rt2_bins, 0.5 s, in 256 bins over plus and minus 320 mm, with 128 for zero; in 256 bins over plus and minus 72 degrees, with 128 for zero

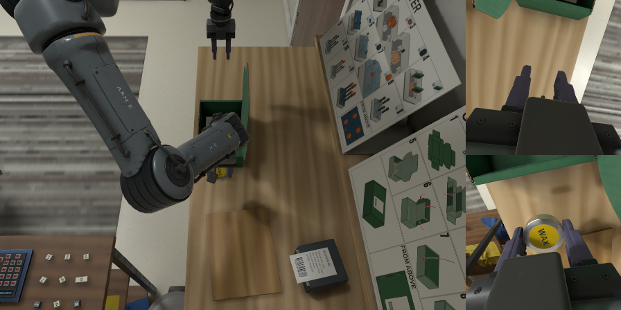R 294 -238 887, 0 0 -100, 100 -1 0, 54. L 299 194 961, 0 -26 -97, -100 0 0, 36. Base. Camera 316 -733 1831, 2 51 -86, 100 -1 1

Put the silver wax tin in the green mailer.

0 129 173 121 128 128 129 120 128 128 128 128 128 128 157 128 128 128
